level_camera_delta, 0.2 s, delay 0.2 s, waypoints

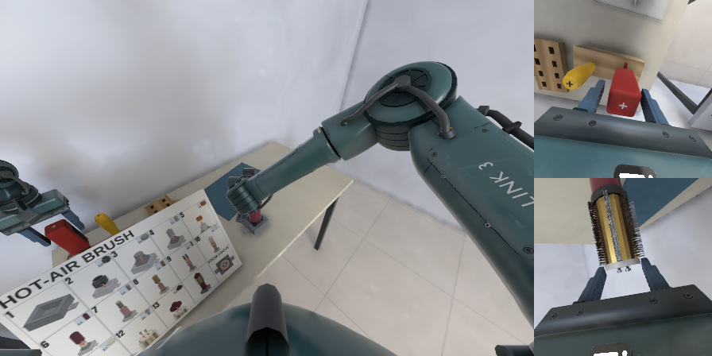R -48 378 446, 0 50 87, -100 0 0, 62. L -566 436 279, 1 100 0, -72 1 -70, 62. Base. Head 0 40. Camera 631, 0 64 76, 100 0 0

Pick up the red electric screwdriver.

R501500500500500501484 L500505500500500500460 B500500500
